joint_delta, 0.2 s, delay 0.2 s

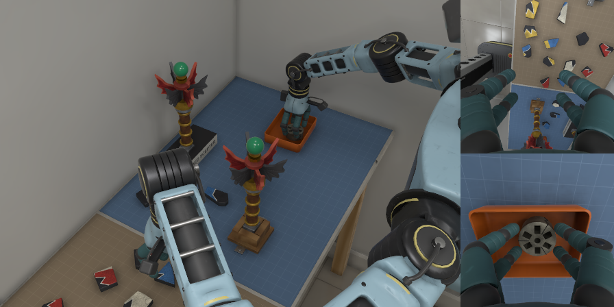R joints 67 41 -106 34 -73 58 78, 531 -461 40, 0 0 -100, -5 100 0, 44, tips 19 -31 131, 19 30 131, -19 31 131, -19 -30 131. L joints 110 78 -97 117 -80 99 48, 403 329 371, 0 0 -100, 99 15 0, 56, tips 18 36 131, 19 -36 131, -19 -36 131, -19 36 131. Torso joints 786. Base. Camera 75 723 1107, 37 -63 -68, -87 -50 0

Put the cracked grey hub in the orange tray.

R646666465798412560644517t500491500i500509500m500509500r500491500 L500501500501500500500501t500501500i500499500m500501500r500499500 B500500500
